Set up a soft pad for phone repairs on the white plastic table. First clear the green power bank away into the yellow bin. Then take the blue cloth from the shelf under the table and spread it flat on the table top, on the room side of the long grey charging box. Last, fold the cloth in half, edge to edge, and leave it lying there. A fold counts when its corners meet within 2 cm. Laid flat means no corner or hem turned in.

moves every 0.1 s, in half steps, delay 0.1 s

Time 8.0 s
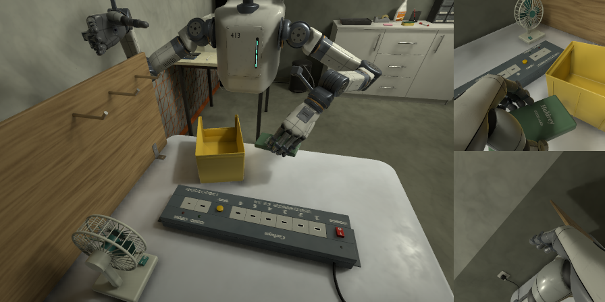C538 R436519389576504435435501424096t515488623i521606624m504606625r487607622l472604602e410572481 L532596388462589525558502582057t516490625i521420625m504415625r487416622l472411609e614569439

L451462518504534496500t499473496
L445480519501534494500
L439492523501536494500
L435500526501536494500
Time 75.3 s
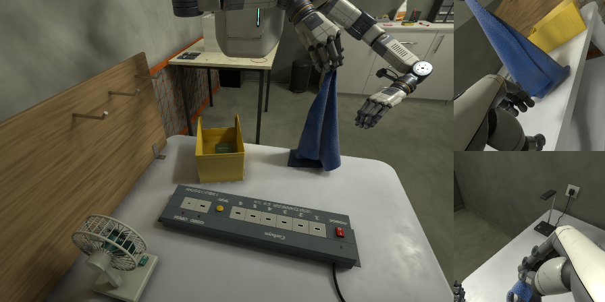C538 R566546395551586496505492400000t517541624i522548625m505549627r488547621l472549609e472508421 L614603416471594481586534539043t515482625i521425625m504424626r487425622l472422610e618536478

hold
hold
hold
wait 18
R504522497
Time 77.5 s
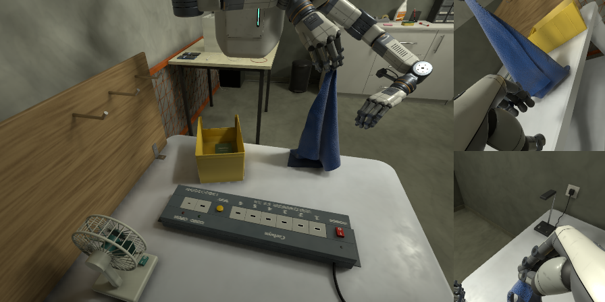C538 R566546395551586496505492400000t517541624i522548625m505549627r488547621l472549609e472508421 L614603416471594481586534539043t515482625i521425625m504424626r487425622l472422610e618536478

R507542495e507538504
R511550492e508552506
R509550491e506560510
R502550487e503560513
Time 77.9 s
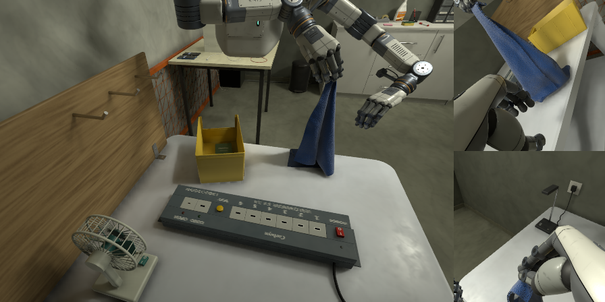C538 R567555394550586496506492400000t517541624i522548625m505549627r488547621l472549609e473514421 L615603416471594481586534539043t515482625i521425625m504424626r487425622l472422610e617536478

R496548482498502499500e497556514
R491548478e495552515
R491550478e494552517
R491548478e495548520
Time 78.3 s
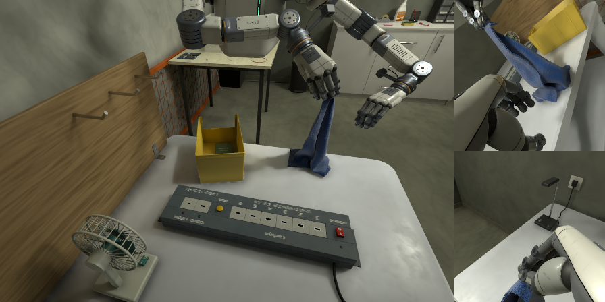C538 R566566391550586496505492400000t517541624i522548625m505549627r488547621l472549609e473527424 L614603416471594481586534539043t515482625i521425625m504424626r487425622l472422610e617536478

R491544482
R495528488
hold
hold
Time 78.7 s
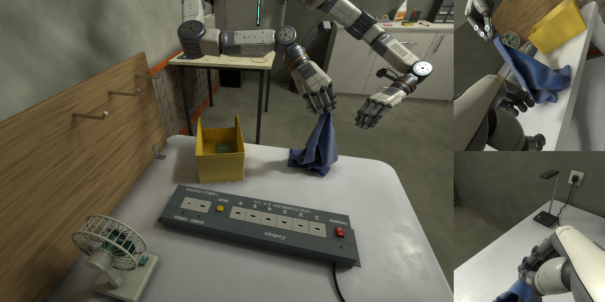C538 R565574388550586496506492400000t517541624i522548625m505549627r488547621l472549609e472534427 L614603416471594481586534539043t515482625i521425625m504424626r487425622l472422610e617536477

hold
hold
hold
hold
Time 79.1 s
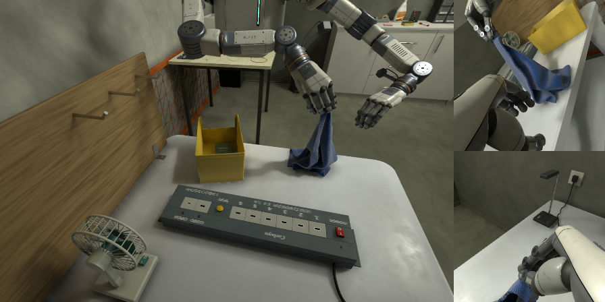C538 R565574388550586496506492400000t517541624i522548625m505549627r488547621l472549609e472534427 L614603416471594481586534539043t515482625i521425625m504424626r487425622l472422610e617536477

hold
hold
hold
hold
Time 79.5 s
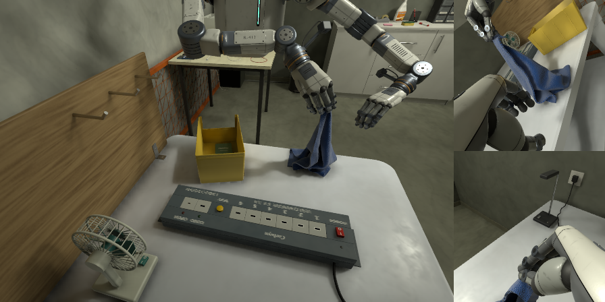C538 R565574388550586496506492400000t517541624i522548625m505549627r488547621l472549609e472534427 L614603416471594481586534539043t515482625i521425625m504424626r487425622l472422610e617536477

hold
hold
hold
hold
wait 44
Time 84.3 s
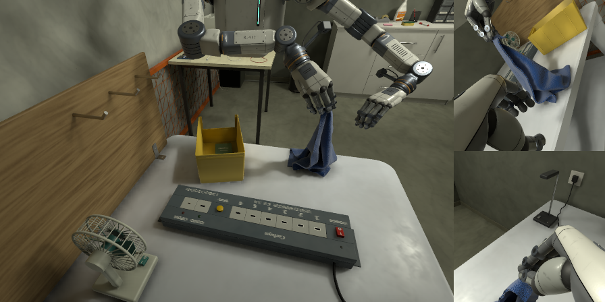C538 R565574388550586496506492400000t516541624i522548625m505549627r488547621l472549609e472534427 L614603416471594481586534539043t515482625i521425625m504424626r487425622l472422610e617536477

hold
Rt505530483m500492495
Rt505530483
hold
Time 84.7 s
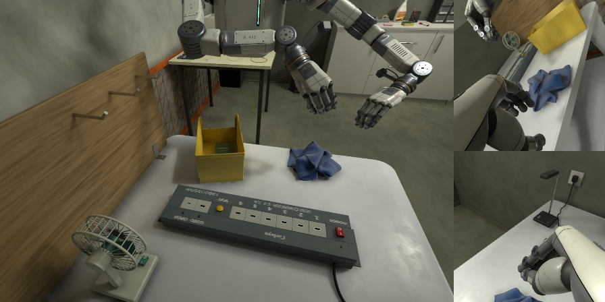C538 R565574388550586496506492400000t515544623i522548625m505544625r488547621l472549609e472534427 L614603416471594481586534539043t515482625i521425625m504424626r487425622l472422610e617536477

Rt504521490i497488494m500499497r500504500l500504500
hold
Rt504526486i498483492m500497496
Rt504524487i503482492m499496497
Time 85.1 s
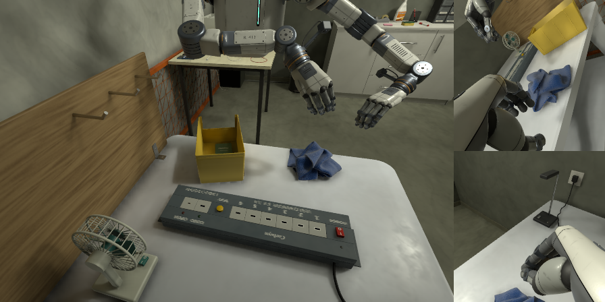C538 R565574388550586496506492400000t514544623i517552626m505546624r488551621l472552609e472534427 L614603416471594481586534539043t515482625i521425625m504424626r487425622l472422610e617536477

Rt503516492i502487495m499498499
Rt501506496i500492497m499501500
R483496494497502501500t501497500i502497499m500504502
R462490483495504506500t500496500i501498499
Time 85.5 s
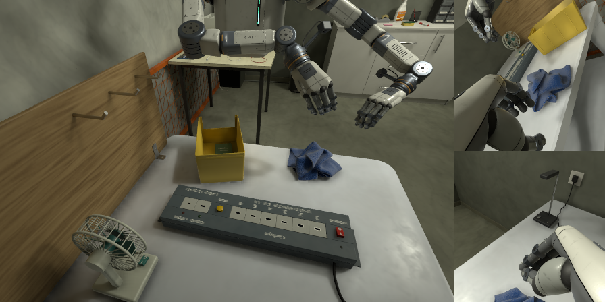C538 R564573387550586495505491401000t515544622i521552626m503548624r488551621l472553609e471534427 L615603416471594481586534539043t515482625i521425625m504424626r487425622l472422610e617536477

R447490476491504509500t500497500
R444494474491502509500i500499500
R446504473491502509500t501502500i499499500m500500499
R451512473489504508500t502515494i499491497m500496498e469512509
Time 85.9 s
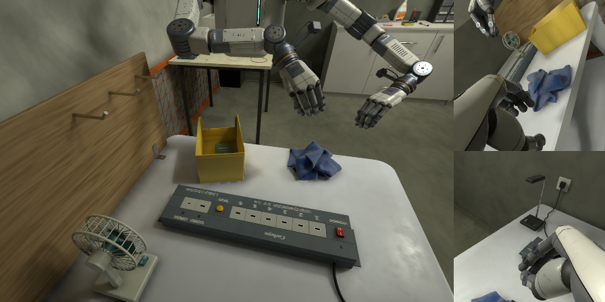C538 R552572382544589488504485401000t514541622i522551626m503550625r488551621l472553609e463532427 L614603416471594481586534539043t515482625i521425625m504424626r487425622l472422610e617536477

R454524472489504508500t504527486i498484492m501492495e470522514
R455536473491502509500t504525487m501492496
R458540472492502507500t503514493i499491496m501496498
R462540474492502507500t503505497i502495498m501498499
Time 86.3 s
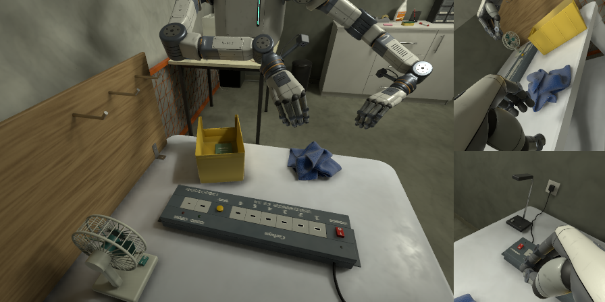C538 R542579376538590481503479402000t512546620i519551625m503549624r488551621l472553609e457536430 L614603416471594481586534539043t515482625i521425625m504424626r487425622l472422610e617536478

R472528484t502496501i503499501m500500501
R488512494496500503500t501494502i501501501m500501501
Rt500495501
R502500501t500497501
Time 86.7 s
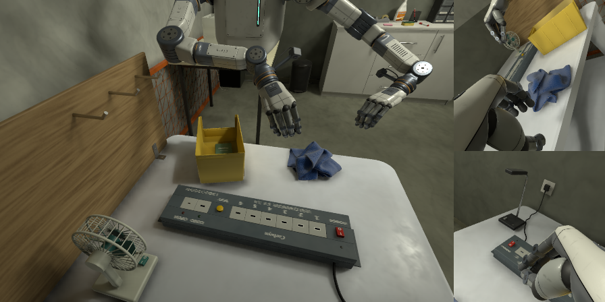C538 R538583373536591478503476403000t514541622i522552626m503550626r488551621l472553609e455537431 L614603416471594481586534539043t515482625i521425625m504424626r487425622l472422610e617536478

Rt501508498i499494498m500498499
Rt503522491i498487494m501494496
R505502507502498501500t503523489i498489495m501494496
R519510530505492503500t502511495i499495497m500499498r500503500l500503501
